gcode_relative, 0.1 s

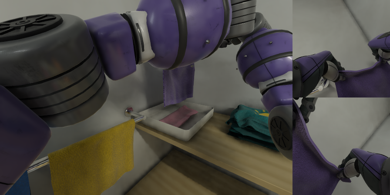R 762 -207 1462, 82 20 -54, 45 38 81, 0, tips 15 37 126, 24 49 125, 4 48 126, -10 43 56. L 634 -87 1463, 82 20 -54, -44 -38 -81, 0, tips 13 -38 126, 25 -48 125, 5 -50 126, -10 -43 56. Base. Head 0 15. Camera 166 0 1397, 97 0 -26, 0 -100 0

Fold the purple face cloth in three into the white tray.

T1 G91 G1 X3.9 Y2.6 Z-6.6 A-0.2 B0.7 C0.0 S0.0
T2 G91 G1 X3.5 Y2.7 Z-7.6 A-0.3 B0.2 C0.0 S0.0
